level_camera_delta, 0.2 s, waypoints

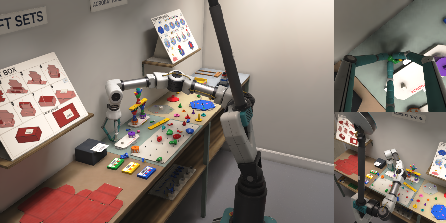R -299 991 1867, -10 99 14, 99 11 -4, 10, tips 0 -11 199, 10 6 199, -10 6 199. Camera 1002, 0 40 91, 100 0 0

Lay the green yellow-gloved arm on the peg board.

R556463478500499500490t500506498i492496497m508495497
